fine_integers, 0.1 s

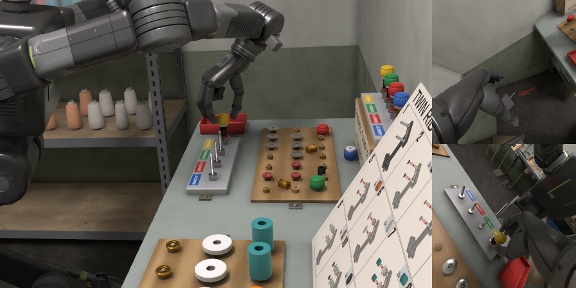R 486 -141 83, -3 0 -100, -98 -20 3, 32, tips 15 23 124, 23 71 126, 6 71 125, -10 40 65, -22 40 58. L 468 253 195, 0 0 -100, -100 0 0, 96, tips 15 12 123, 21 -106 124, 4 -106 125, -13 -107 122, -28 -104 102. Base. Camera 363 -1309 508, 8 92 -39, 99 -12 -7
48632,-14084,8281,24224,-19707,-414,3247,1501,2335,12430,2339,7065,12574,596,7098,12525,-974,4002,6535,-2170,3980,5828,46830,25297,19536,22207,-22179,-25,9600,1510,1201,12308,2107,-10566,12423,401,-10619,12530,-1251,-10691,12154,-2811,-10438,10221,0,0,0

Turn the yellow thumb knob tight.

48616,-14054,8395,28589,-12215,-156,3241,1514,2317,12432,2329,7056,12575,592,7087,12520,-976,3993,6548,-2173,3988,5887,46815,25323,19557,22202,-22183,-21,9600,1510,1202,12308,2107,-10566,12423,401,-10619,12530,-1251,-10691,12154,-2811,-10438,10221,-9,-11,2
